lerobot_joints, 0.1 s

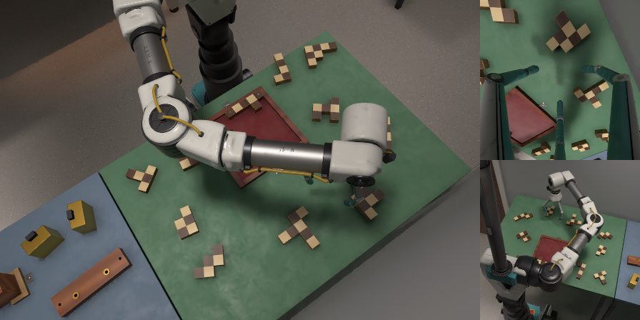R joints 94 23 -81 68 -96 96 -67, 652 -53 90, -1 0 -100, 37 -93 0, 101, tips 0 -57 200, 49 28 200, -49 29 200. Torso joints 259. Base. Camera 796 -373 961, -35 17 -92, 57 82 -7
{"j1.pos": 93.6, "j2.pos": 23.0, "j3.pos": -81.1, "j4.pos": 68.2, "j5.pos": -95.8, "j6.pos": 96.4, "j7.pos": -67.0, "grip.pos": 58, "thumb_x.pos": 0.0, "thumb_y.pos": -56.8, "thumb_z.pos": 199.9, "index_x.pos": 49.3, "index_y.pos": 28.5, "index_z.pos": 200.0, "middle_x.pos": -49.3, "middle_y.pos": 28.5, "middle_z.pos": 200.0, "t1.pos": 258.5, "forward.pos": 0.0, "left.pos": 0.0, "turn_left.pos": 0.0}

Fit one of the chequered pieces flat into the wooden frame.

{"j1.pos": 93.3, "j2.pos": 15.1, "j3.pos": -82.7, "j4.pos": 56.5, "j5.pos": -96.8, "j6.pos": 93.3, "j7.pos": -106.8, "grip.pos": 58, "thumb_x.pos": 0.0, "thumb_y.pos": -56.7, "thumb_z.pos": 199.9, "index_x.pos": 49.2, "index_y.pos": 28.3, "index_z.pos": 200.0, "middle_x.pos": -49.2, "middle_y.pos": 28.4, "middle_z.pos": 200.0, "t1.pos": 258.5, "forward.pos": 0.0, "left.pos": 0.1, "turn_left.pos": 0.0}
